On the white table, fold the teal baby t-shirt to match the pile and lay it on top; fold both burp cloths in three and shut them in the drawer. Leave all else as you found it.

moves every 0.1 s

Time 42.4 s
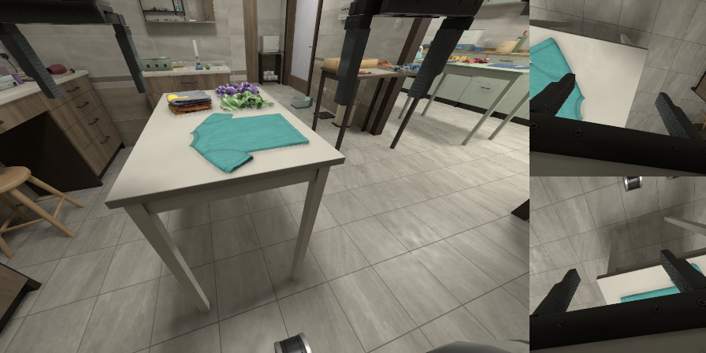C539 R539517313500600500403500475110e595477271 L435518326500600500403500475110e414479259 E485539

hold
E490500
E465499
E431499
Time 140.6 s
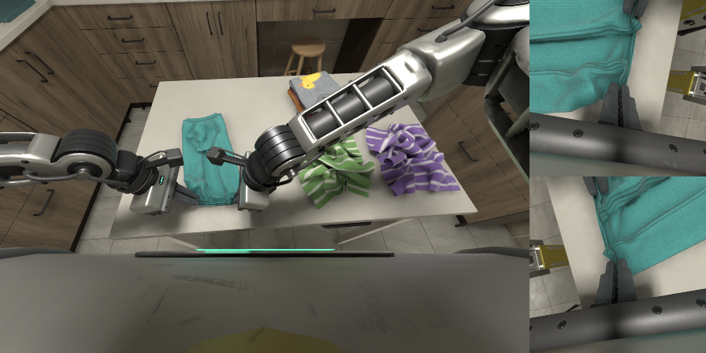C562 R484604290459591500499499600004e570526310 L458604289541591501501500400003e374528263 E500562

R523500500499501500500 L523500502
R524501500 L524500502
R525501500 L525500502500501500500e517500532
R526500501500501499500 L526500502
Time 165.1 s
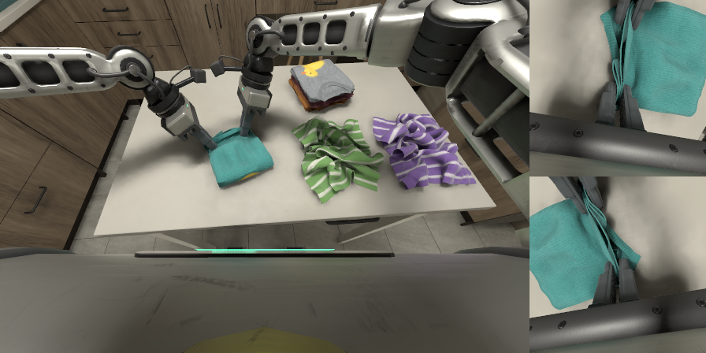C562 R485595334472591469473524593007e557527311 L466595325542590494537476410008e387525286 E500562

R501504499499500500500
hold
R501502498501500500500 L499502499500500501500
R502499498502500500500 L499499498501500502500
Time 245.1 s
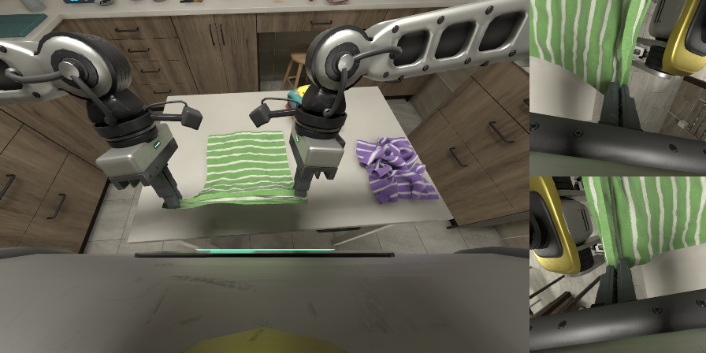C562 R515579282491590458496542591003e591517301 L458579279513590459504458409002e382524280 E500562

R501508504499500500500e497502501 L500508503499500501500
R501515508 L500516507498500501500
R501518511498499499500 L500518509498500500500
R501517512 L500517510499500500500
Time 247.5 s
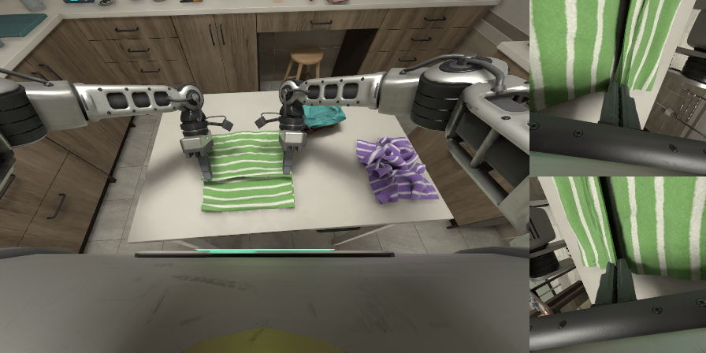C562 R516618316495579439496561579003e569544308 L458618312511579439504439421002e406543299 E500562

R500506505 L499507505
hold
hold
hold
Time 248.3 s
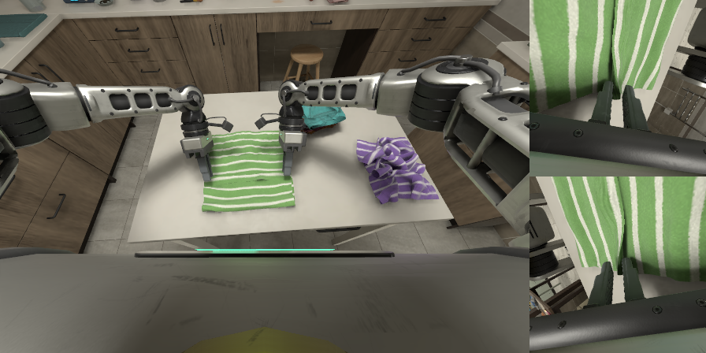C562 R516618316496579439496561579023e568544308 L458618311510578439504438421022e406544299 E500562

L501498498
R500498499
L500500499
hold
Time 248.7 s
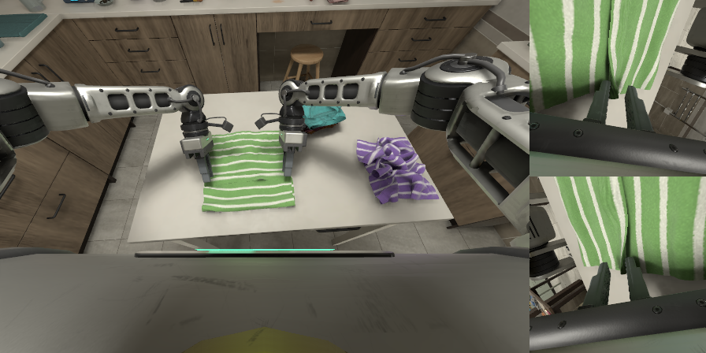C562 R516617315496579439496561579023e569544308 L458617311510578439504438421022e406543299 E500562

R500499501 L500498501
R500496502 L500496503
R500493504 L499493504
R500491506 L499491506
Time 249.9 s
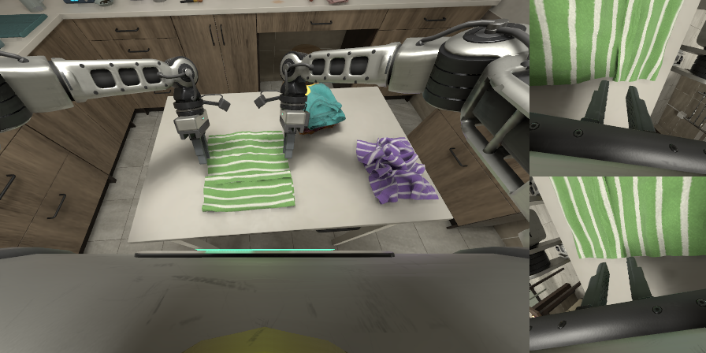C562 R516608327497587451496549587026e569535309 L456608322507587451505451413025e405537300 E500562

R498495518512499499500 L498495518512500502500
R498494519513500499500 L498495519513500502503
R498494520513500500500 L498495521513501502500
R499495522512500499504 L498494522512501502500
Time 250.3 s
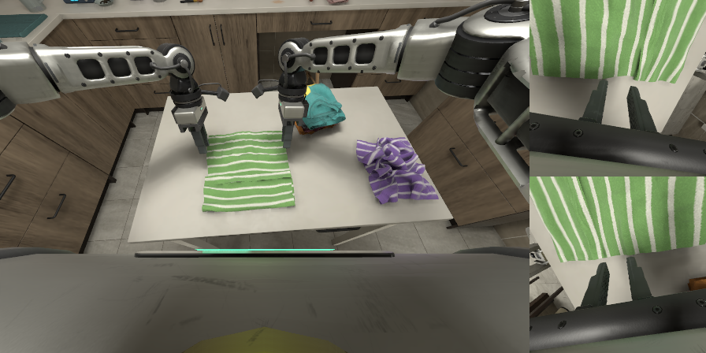C562 R516605335498595468496531595027e570530310 L456605331505595469505469405028e404533300 E500562

R499495523512499499500 L498495523512500502500
R497495524512499500500 L498495524512500502500
R497495525512500500500 L498495525512501502500
R497495527513500499503 L498495527512501501504
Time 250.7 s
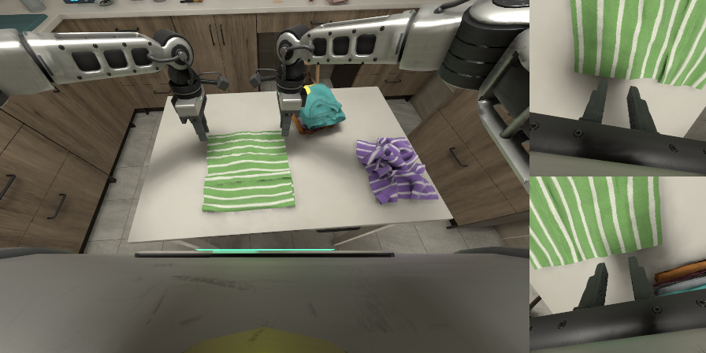C562 R515603346499599486496513599033e569527310 L455603342502599487505486401029e404531300 E500562

R497495528513499499500 L498495528512500502500
R497495526511499500500 L498495526512500502500
R498497516507500500500 L499497516
L499499505502500500500
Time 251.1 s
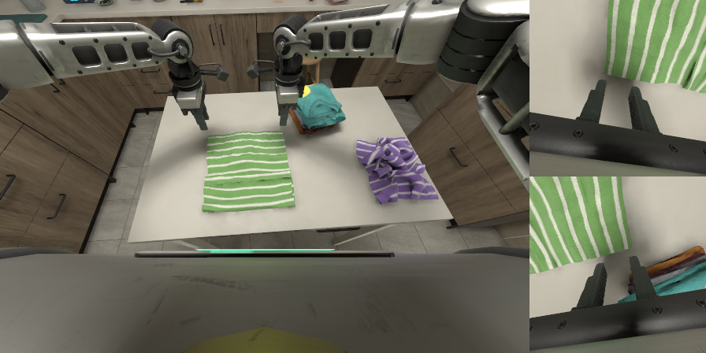C562 R514601355500600500495500600033e566525310 L454601351500600499505499400032e405529301 E500562

hold
hold
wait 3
L500501499
hold
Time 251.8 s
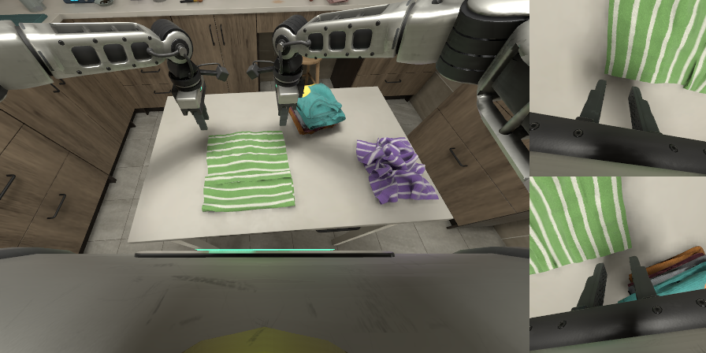C562 R514601355500600500495500600033e566525310 L454601351500600500505500400032e405529301 E500562

hold
hold
R499502482501500500500 L504502482502500500503e493495496
R499504464503500500504 L508504464503500500504
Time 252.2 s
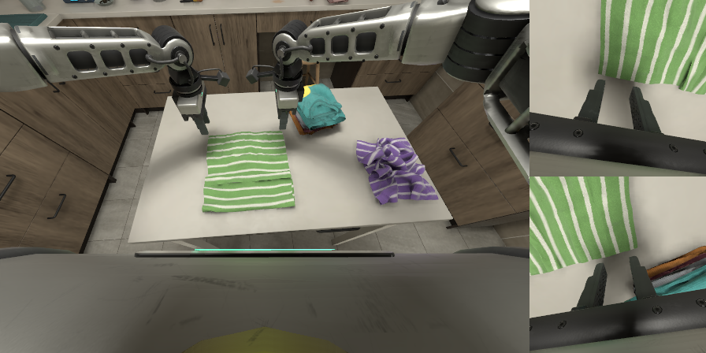C562 R513603349500600501495499600033e568525310 L455603345500600501505501400036e403529300 E500562

R499505458504500500500 L508504459503500500500
R498506461503500500506 L507505462503500500500
R498506465502500500500 L507507465503500500500
R498506467503500501500e505493498 L507507467503500500504
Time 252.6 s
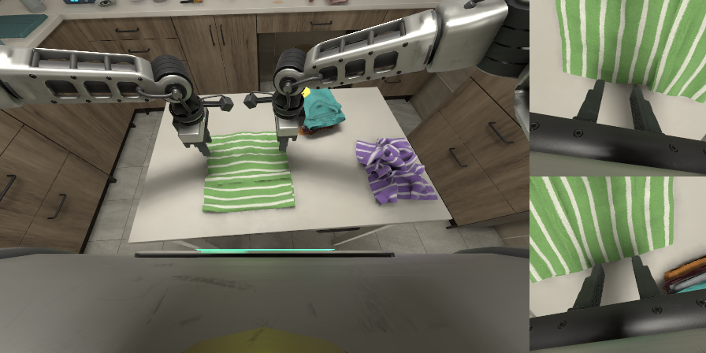C562 R512605335500600506495494600039e575522308 L458605330500600506505506400036e397529295 E500562

R499507470503500500500e503495499 L507507470503500501500
R499507473503500500504 L506507473503500501500
R498508476502500500500 L505508477502500500500
R499509479502500500500 L504509479502500500504
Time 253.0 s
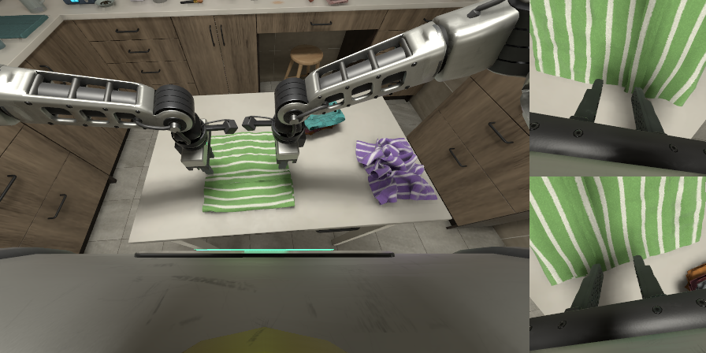C562 R512609321500599511495489599043e576521308 L461609317499599511505511401044e395531294 E500562

R499509484503500500500 L503508484503500500500
R499509487503500501504 L503509487503500500500
R499509491503500500500 L502509491503500500500
R500509495503500500500 L501509495503500500500
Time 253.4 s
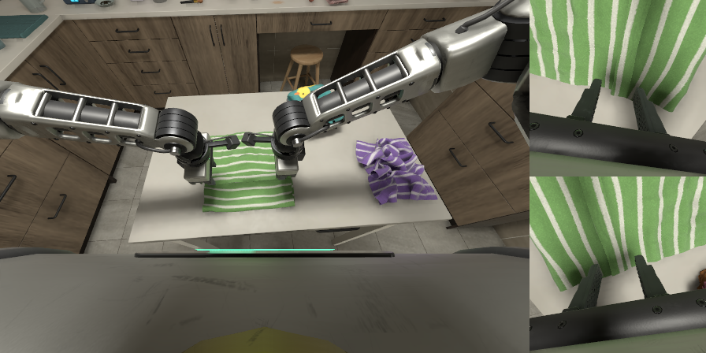C562 R511613316499599516495484599047e575524309 L462613312499599516505516401044e395534293 E500562

R500511498 L501511498
R500513500 L500513500501500500503
R500514501 L500514501e503503503
R500514502e495506501 L500514501e504505503
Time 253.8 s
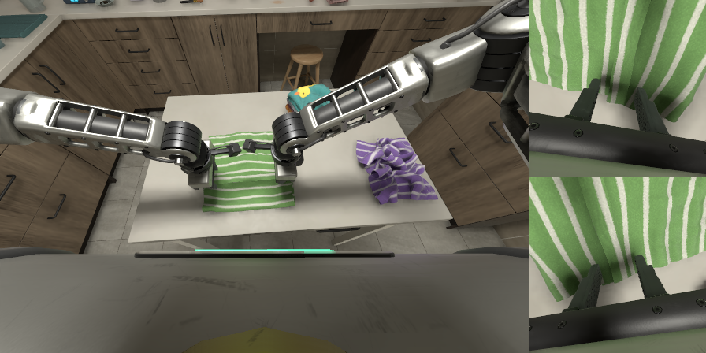C562 R511618316499599517495483598047e574527309 L462618312499598518505518402047e396536294 E500562

R500511501 L500511502e503504502
R500507502 L500508502e503504501
R500504503 L500504503
R500502504 L499501504
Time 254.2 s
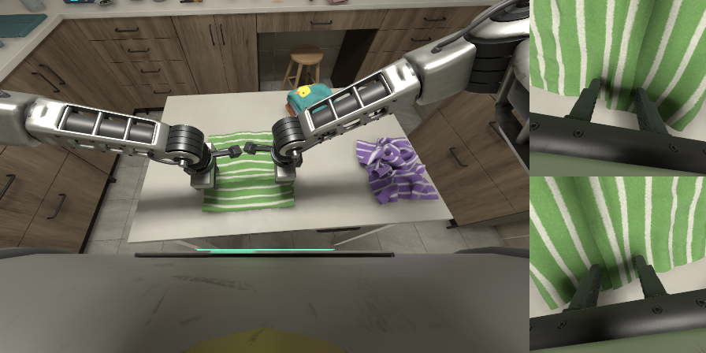C562 R511620317499599517495483598047e573528309 L462621313499598518505518402047e397538294 E500562

R499500506 L499500506
R499500508 L500500508
R500500510 L500500510
R500500511 L499500512
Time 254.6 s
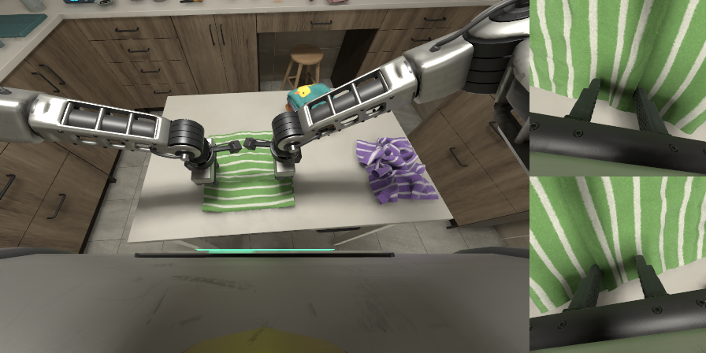C562 R511621320499599517495483598047e573528309 L462621316499598518505518402047e397537295 E500562

R499499513 L499500512
R499500513 L499500513
R499500514 L499500514
R499500514 L499500514
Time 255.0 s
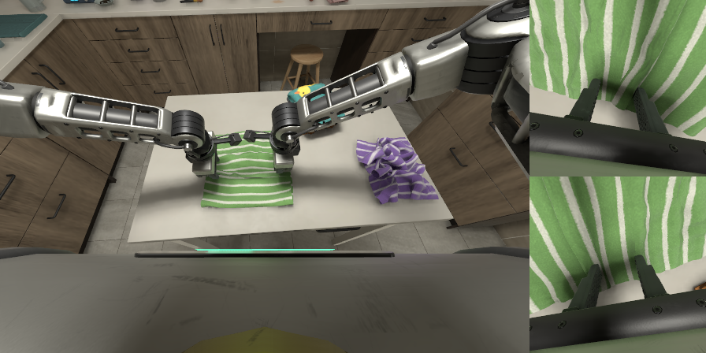C562 R511620327499599517495483598047e572528309 L461621323499598518505518402047e398537295 E500562

R499500514 L500499514
R499500514 L500499514
R499500513 L499500514
R499500512 L498500513500500500497
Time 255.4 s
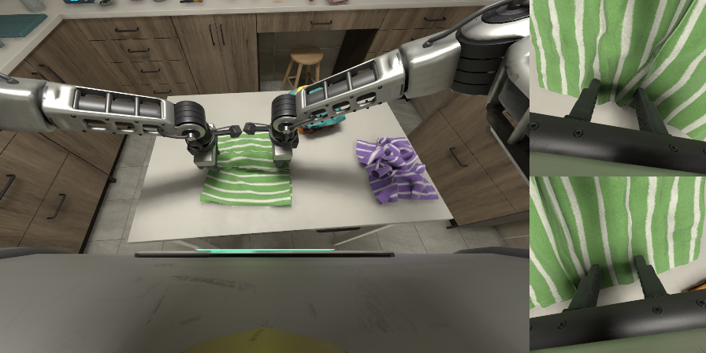C562 R510621333499599517495483598047e571529309 L461621329499598518505518402046e400536296 E500562

R499500511 L499500511500500500496
R499499510 L500500510
R499496509 L499496509500500500503
R499492508 L499492508
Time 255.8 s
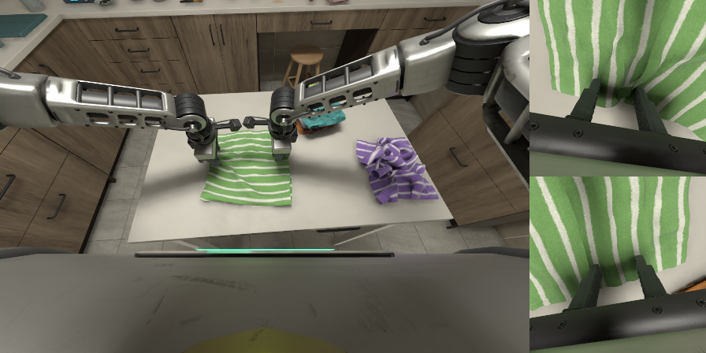C562 R510619337499599517495483598047e570529310 L461619333499598518505518402046e401536297 E500562

R499487507 L498487507
R498483507 L498484506
R498483507 L498484506
R499486507500500500496 L498486507499500500496
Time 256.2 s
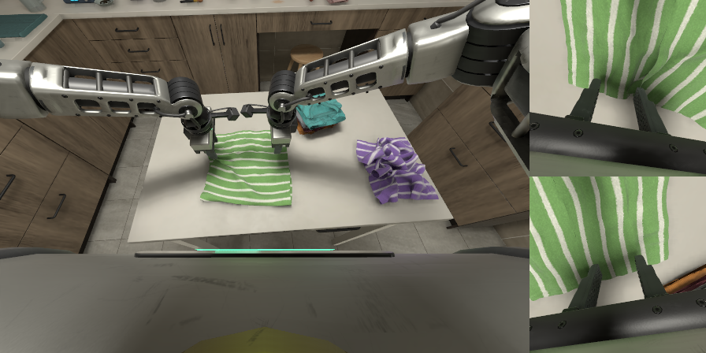C562 R509613340499599517495483598047e570526310 L460614336499598518505518402046e400533297 E500562

R500490509499500500500 L498489509498500500500
R501492509497500499496 L498492509497500500492
R501494509495500499500 L497494509496500500500
R502494511495500500496 L496494510495500500488
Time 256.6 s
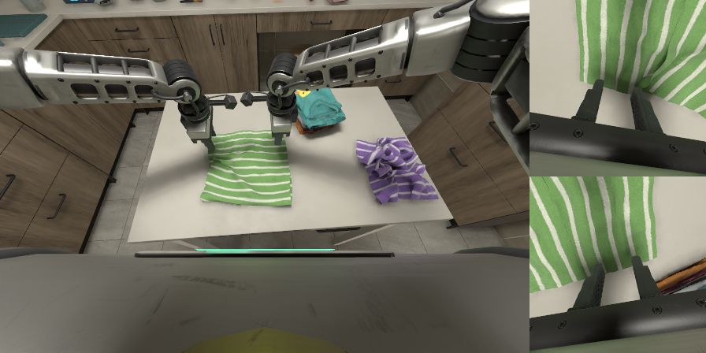C562 R510609344500599513495487599039e569525310 L459610340499599513505513401038e401531298 E500562

R503495511495500500500 L495494512495500500500
R504495512496500500496 L495495512496500500496e505494504
R504496513496500500500 L494496513496500500500
R505497514496500500496 L494496514495500500496
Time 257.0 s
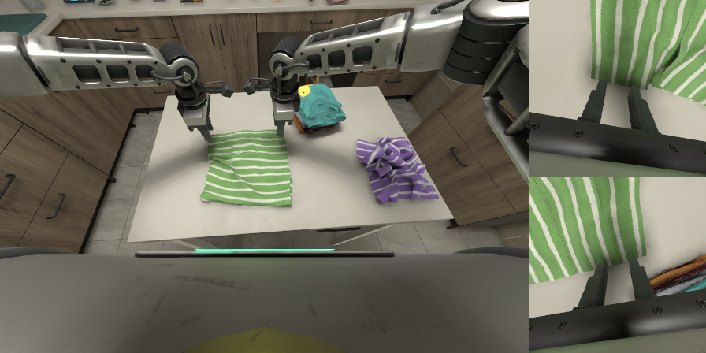C562 R512607350500600505495495600027e568526310 L456607346499600505505505400026e403529300 E500562

R506497515495500500500 L494497515495500499500
R506498514496500500500 L494499514496500499500
R504500508498500499500 L496500508498500500500
R501500503
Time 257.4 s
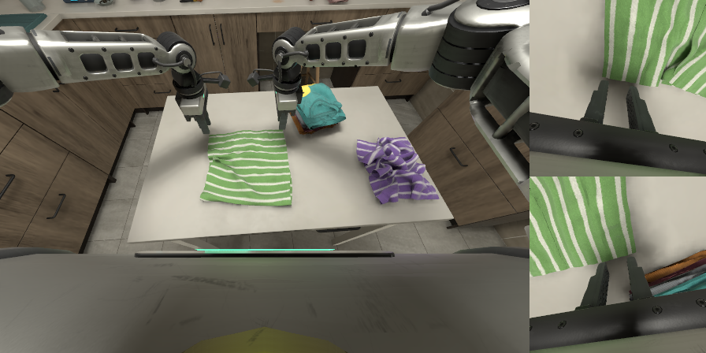C562 R514606355500600500495500600027e566527310 L454606351500600500505500400026e406530301 E500562

R500500501500500500500
R500500500
R500502501 L499502501
R500509504 L499510503
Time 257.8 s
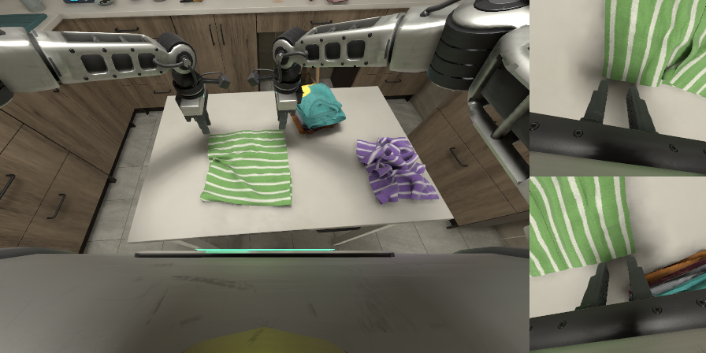C562 R513607355500600500495500600027e565528311 L454607351500600500505500400026e406530302 E500562

R499518506500500500497 L500519504500500500497
R498522507 L501521504
R498520506 L500519504
R498516504 L500516503
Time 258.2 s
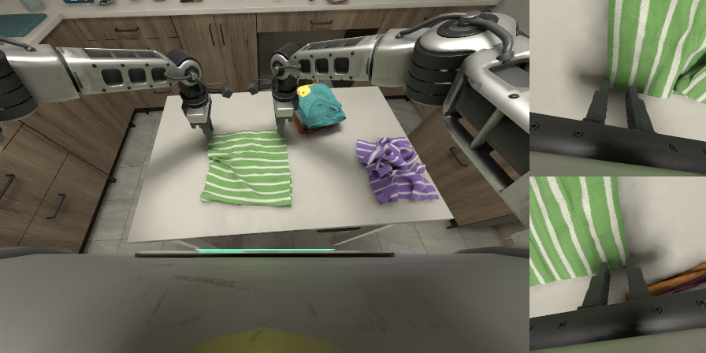C562 R513615358500600500495500600024e561534311 L454615352500600500505500400023e409534303 E500562

R499513503 L500514502
R500510502 L500510501
R500509501 L500508500
R500507500 L500507500
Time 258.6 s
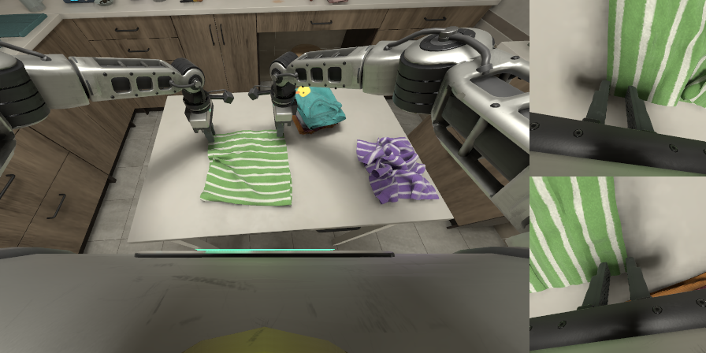C562 R513620359500600500495500600024e559537310 L454620353500600500505500400023e410537303 E500562

R500506500 L500507500
R500505500 L500505500
R500505500 L500504500
R500504500 L500503500
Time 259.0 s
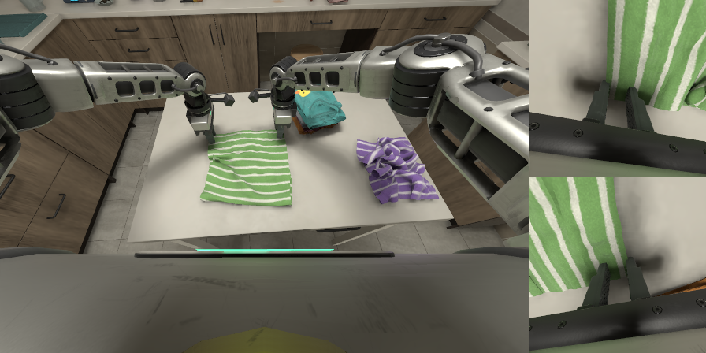C562 R513622359500600500495500600024e558539310 L454622353500600500505500400023e411538303 E500562

L500502500
L500502500
hold
R500501500500500500494 L500502500500500500494
R500502499 L500502499
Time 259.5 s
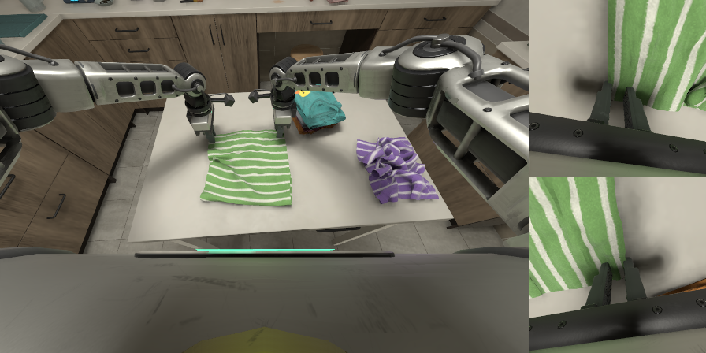C562 R513622359500600500495500600018e558539310 L454622353500600500505500400017e411539303 E500562

hold
hold
R500501499500500500496 L500502499499500500496
R501501498 L500502498
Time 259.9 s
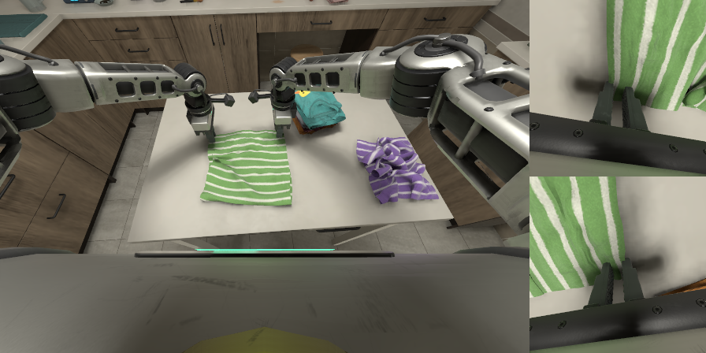C562 R513622358500600500495500600014e558539310 L455622353500600500505500400014e411539303 E500562

R501502497500500500496 L500502497500500500496
R501502497 L500502496
R500501497500500500497 L499502496500500500497
R500501497 L500502496
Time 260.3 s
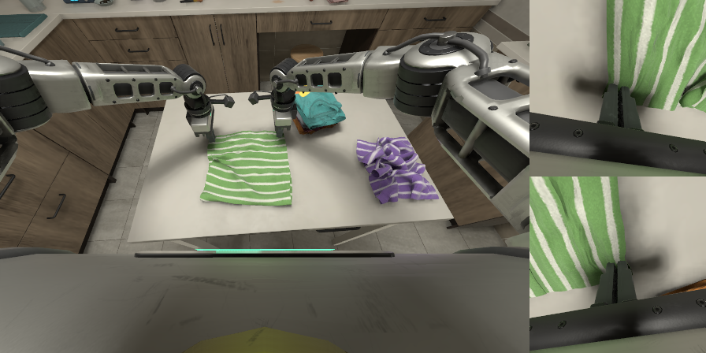C562 R513622357500600501495499600003e559538310 L454622352500600501505501400003e410538303 E500562

R500502497499500500505 L500502497499500500504
hold
R500501499500500500500
R500501500500500500495 L500502499500500500495
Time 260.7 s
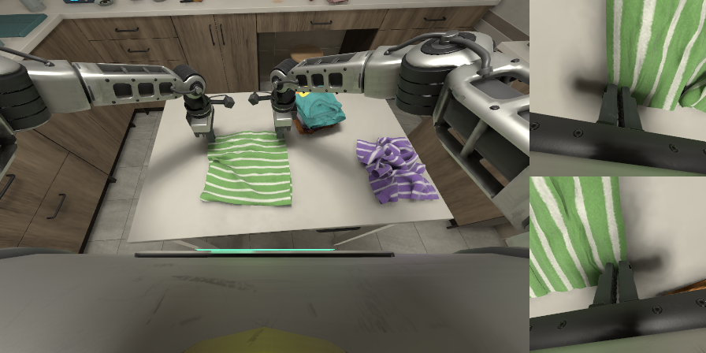C562 R513622357500600500495500600006e560538310 L455622351500600500505500400004e410538303 E500562

R500502499 L500502498
hold
hold
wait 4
R500496500 L500497499
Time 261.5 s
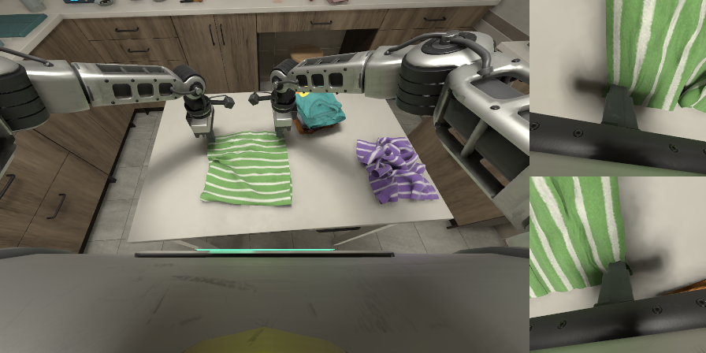C562 R513622356500600500495500600000e560538310 L455622351500600501505501400000e409538302 E500562

R500491500 L500492498
R500489500 L500489499
R500489500500500500511 L500489500500500500511
R500490500e501490501 L500490500
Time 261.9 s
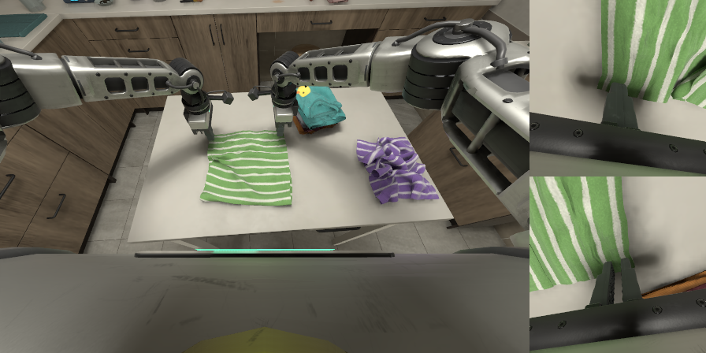C562 R513618356500600500495500600011e561536310 L455618351500600500505500400000e408536302 E500562

R500492500500500500510 L500492500500500500521
R500493499 L500493499
R500494498500500500511 L500494498499500500532
R500494498 L500494498
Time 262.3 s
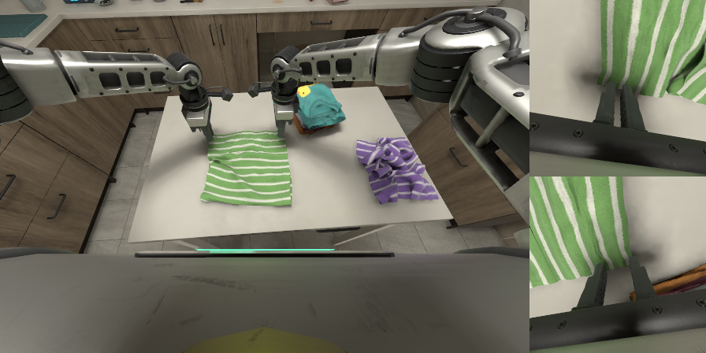C562 R513615356500600500495500600032e562533311 L455615350500600500505500400024e407535302 E500562

R500495497 L500495498
hold
hold
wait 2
L500500499
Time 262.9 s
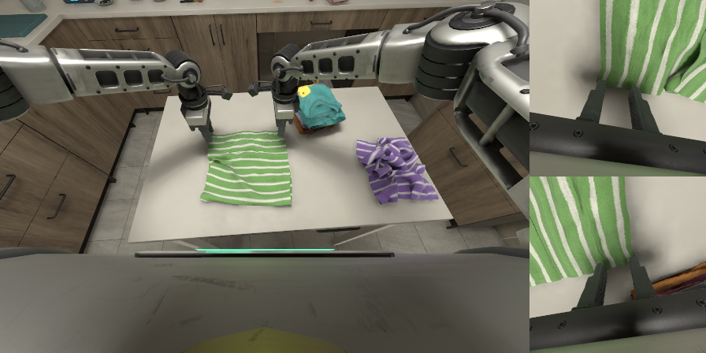C562 R513614355500600500495500600032e563532311 L455614350500600500505500400032e407534302 E500562

hold
hold
hold
R500507502500500500504 L500507504500500500504
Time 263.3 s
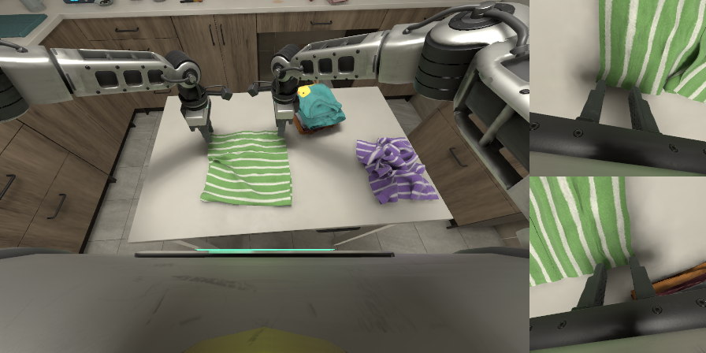C562 R513614355500600500495500600032e563532311 L454614350500600500505500400032e407534302 E500562

R501513503 L500514507
R501514502 L500514505
R500511500 L500510501
R500509500 L500509499
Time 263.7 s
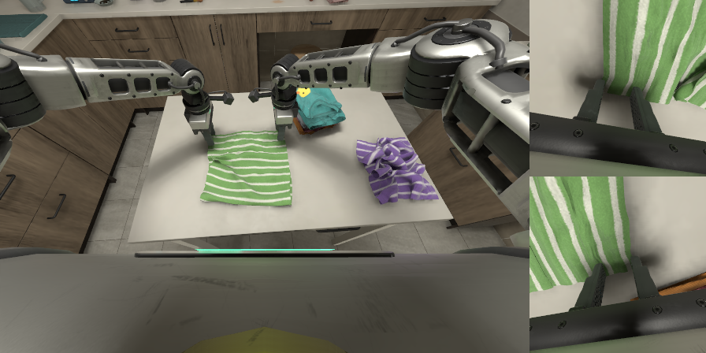C562 R513620356500600500495500600036e561535310 L454620351500600499505499400036e409537302 E500562

R500508500 L500508500
R500507500 L500507501
R500505500 L500506500
R500504500 L500504499
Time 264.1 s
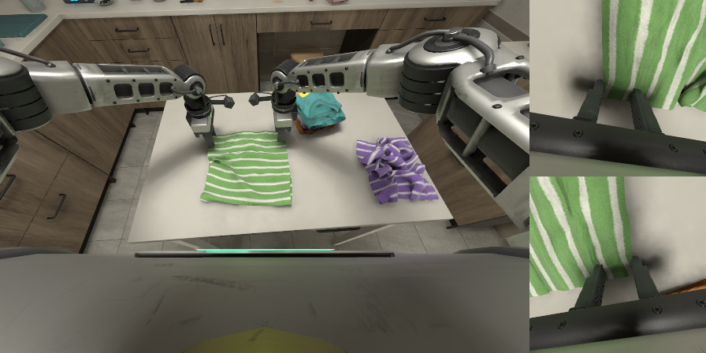C562 R513623356500600500495500600036e560537310 L454623351500600500505500400036e410539302 E500562

L500502500
hold
R500502500
R500502500500500500495 L500502500500500500495
hold
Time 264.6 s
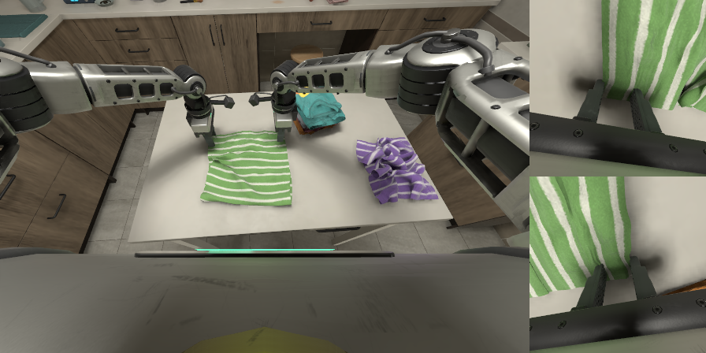C562 R513623356500600500495500600031e560538310 L455623351500600500505500400032e410539303 E500562

L500502499
hold
R500502500500500500495 L500502499500500500495
R500502499
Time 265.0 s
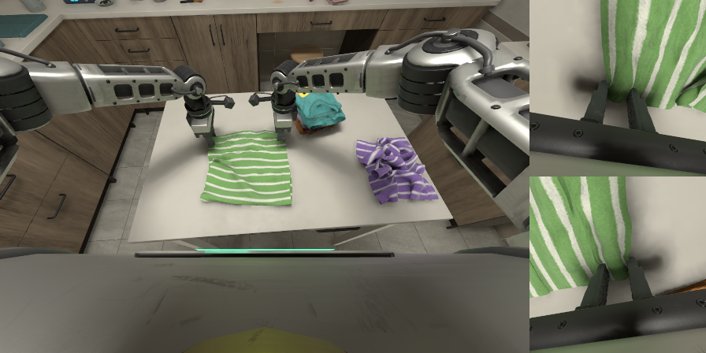C562 R513623356500600500495500600026e560538310 L455623351500600500505500400026e410539303 E500562

R500502498500500500496 L500502498500500500496
R501502497 L500502497
R501502497500500500495 L499502496500500500496
R501502497 L499502496
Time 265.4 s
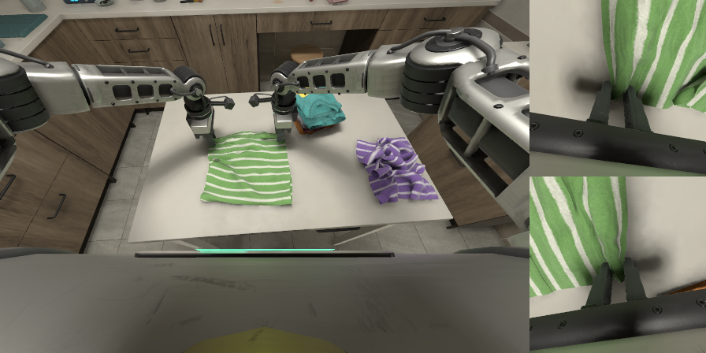C562 R513623355500600501495499600017e561537310 L455623350500600501505500400018e409539302 E500562

R501502496500500500496 L499502496499500501495
R500502496 L500502496
R500502497499500500496 L500502496500500500496
R500502496 L500502496
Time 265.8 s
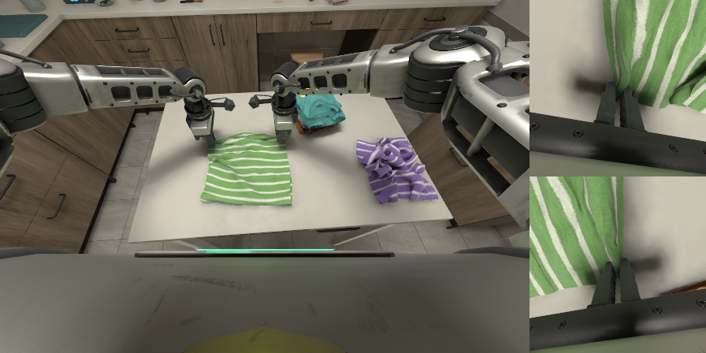C562 R513623354500600500495500600008e562537310 L455623349500600500505500400008e408538302 E500562

R500502496500500500497 L500502496500500500497
R501502497 L500502497
R501502497500500500505 L500502497499500500505
hold
